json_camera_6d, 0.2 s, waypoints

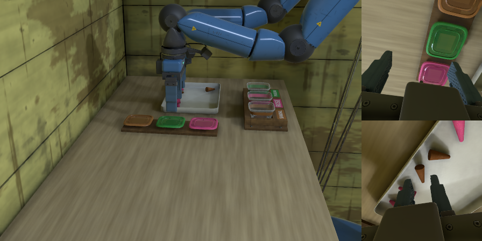R -14 -122 1536, 1 92 38, 74 -26 62, 30. L -18 -56 1229, 1 92 38, 12 -38 92, 94. Base. Camera 520, -1 -93 -38
{"right": {"position": [-0.014, -0.122, 1.536], "rotation": [-0.670, -0.278, 0.688, 0.742, -0.260, 0.618], "gripper": 0.030}, "left": {"position": [-0.018, -0.056, 1.229], "rotation": [-0.993, -0.040, 0.115, 0.122, -0.379, 0.917], "gripper": 0.094}, "base": [0.000, 0.000, 0.000]}

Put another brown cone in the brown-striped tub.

{"right": {"position": [-0.015, -0.100, 1.545], "rotation": [-0.677, -0.272, 0.684, 0.736, -0.256, 0.626], "gripper": 0.030}, "left": {"position": [-0.018, -0.055, 1.229], "rotation": [-0.993, -0.040, 0.115, 0.122, -0.379, 0.917], "gripper": 0.094}, "base": [0.000, 0.000, 0.000]}
